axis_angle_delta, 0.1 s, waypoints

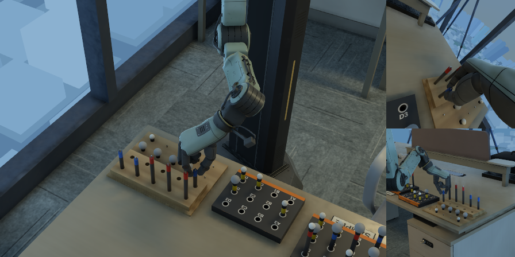R 482 305 90, 6 -4 -100, 86 -50 7, 0, tips 19 41 149, 21 69 151, 8 52 90, -14 48 79. Camera 1146 1079 1204, -47 -56 -68, -76 64 0

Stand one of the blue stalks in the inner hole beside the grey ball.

position: 0.0 0.0 0.1; rotation: 0.78 -0.62 0.07 0.2; gripper: 0.0; thumb: 0.0 0.3 0.0; index: 0.1 -0.4 -0.1; middle: 0.0 0.0 -0.1; ring: 0.0 0.0 0.0
